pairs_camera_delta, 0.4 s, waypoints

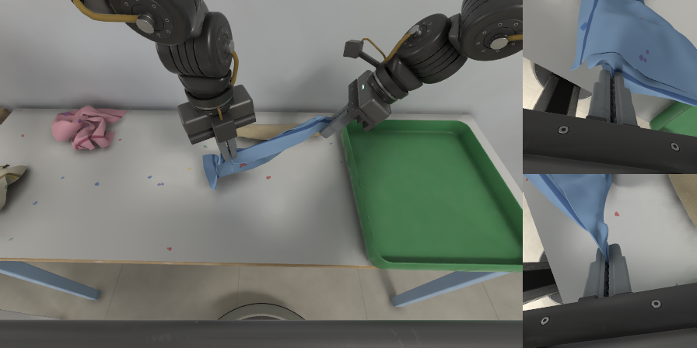R 135 -91 520, -58 46 68, 22 -71 67, 2. L -62 -41 482, 9 57 82, 92 -37 16, 2. Base. Head 0 55. Camera 567, 0 -57 -82

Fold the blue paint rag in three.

R: position x=+12 y=-2 z=-61 rotation rx=+3.5 ry=-6.9 rz=+0.1 grip=+1 | L: position x=+6 y=-24 z=-47 rotation rx=+1.0 ry=+7.0 rz=+6.8 grip=+1 | base forward=+0 left=+0 turn_left=+0.0 | head pan=+0.1 tilt=+0.0
